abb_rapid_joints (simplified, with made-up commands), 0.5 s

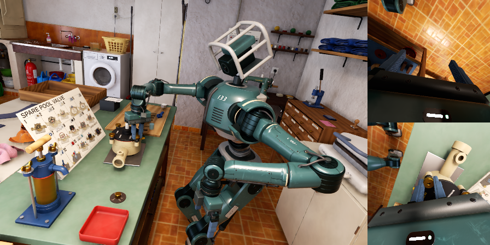R joints 86 16 -79 87 -94 99 -43, 474 -26 957, 0 0 -100, 92 38 0, 23. L joints 101 100 -116 129 -101 80 -149, 281 403 853, 0 0 -100, 0 100 0, 110. Torso joints 358. Base. Camera 571 916 1437, -29 -88 -38, -96 27 12
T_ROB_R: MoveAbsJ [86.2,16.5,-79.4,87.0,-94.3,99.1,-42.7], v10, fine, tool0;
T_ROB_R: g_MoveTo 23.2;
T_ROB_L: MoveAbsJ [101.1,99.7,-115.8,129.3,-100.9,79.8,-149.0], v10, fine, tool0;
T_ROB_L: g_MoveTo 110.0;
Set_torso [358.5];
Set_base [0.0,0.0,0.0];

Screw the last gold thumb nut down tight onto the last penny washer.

T_ROB_R: MoveAbsJ [85.0,16.3,-78.0,86.7,-95.3,100.2,25.8], v20, fine, tool0;
T_ROB_R: g_MoveTo 13.2;
Set_base [-0.1,-0.2,0.0];
